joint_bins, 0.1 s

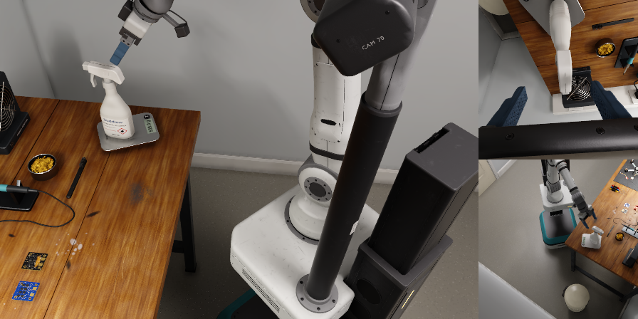R joints -16 4 104 20 42 -35, 569 194 1141, 43 35 -83, -64 77 0, 85. Torso joints 443. Camera -297 587 1736, 51 -46 -73, -64 -77 3

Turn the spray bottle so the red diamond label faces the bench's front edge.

127 128 128 126 127 130 197 128
